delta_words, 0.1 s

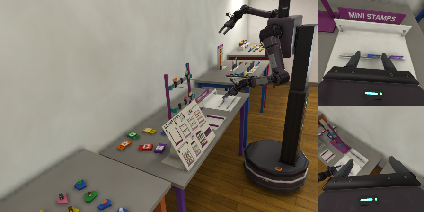R 600 219 2197, -74 66 -7, -13 -4 99, 110. L 522 732 1804, -61 64 46, 59 -2 81, 64. Base. Camera 800, -4 39 92, 99 11 0

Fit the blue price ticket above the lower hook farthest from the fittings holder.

R right 0 tipaway 0 L right 5 down 26 away 13 tipnear 1 ccw 2 tipleft 1 B500500500
